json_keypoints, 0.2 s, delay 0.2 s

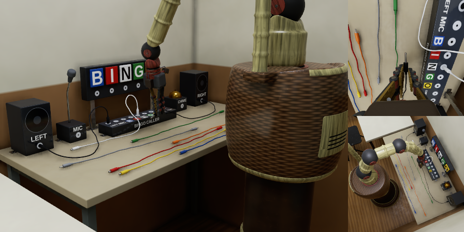R 609 74 873, 5 -17 -98, 97 23 1, 12. Base. Camera -696 1089 1308, 73 -62 -27, -65 -76 0
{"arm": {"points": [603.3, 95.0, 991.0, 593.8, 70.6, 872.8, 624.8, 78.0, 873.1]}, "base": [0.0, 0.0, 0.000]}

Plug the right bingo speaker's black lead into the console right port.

{"arm": {"points": [586.8, 86.1, 1011.8, 618.7, 18.4, 917.4, 635.3, 30.4, 916.6]}}
